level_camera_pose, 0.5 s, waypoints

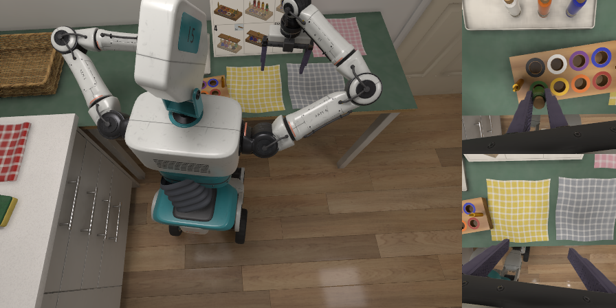R 172 785 686, 0 100 0, 99 0 -12, 128. L -238 928 684, 0 100 0, 98 0 19, 25. Base. Camera 1002, -2 92 40, 100 2 0
R543696422500600500599500488128 L441732421500600500598500519025 B500500500

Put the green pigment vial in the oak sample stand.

L441734421500600500598500518018
